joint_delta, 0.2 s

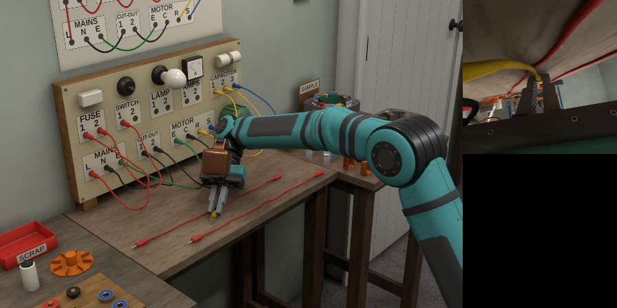R joints 30 30 78 42 105 -127, 800 -266 16, -7 80 -60, -100 -9 0, 10. Base. Camera 294 852 723, 34 -84 -41, -93 -37 -3

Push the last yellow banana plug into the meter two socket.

R500491502500491507490 B500500500
